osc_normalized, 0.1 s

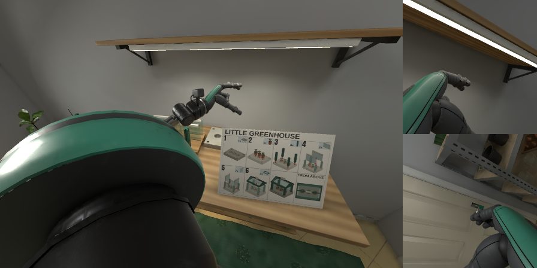R 389 -421 611, 99 -11 5, -8 -92 -38, 96, tips 15 -12 123, 21 106 124, 4 106 125, -13 107 122, -28 104 102. L 425 429 385, 85 -43 -29, -52 -68 -52, 96, tips 15 12 123, 24 -105 124, 6 -106 125, -10 -40 66, -21 -39 60. Base. Head 60 35. Camera 63 76 587, 39 70 -60, 86 -51 -4

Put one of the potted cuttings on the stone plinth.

[0.000, 0.000, 0.000, 0.000, 0.000, 0.000, -1.00, 0.000, 0.000, 0.000, 0.000, 0.000, 0.000, 0.000, 0.000, 0.000, 0.000, 0.000, 0.000, 0.000, 0.000, 0.000, -0.036, 0.006, -0.018, -0.151, 0.023, -0.003, -1.00, 0.000, 0.000, 0.000, 0.000, 0.000, 0.000, 0.000, 0.000, 0.000, 0.000, 0.000, 0.000, 0.000, 0.000, 0.000, 0.000, 0.000, 0.000, 0.000, 0.000]
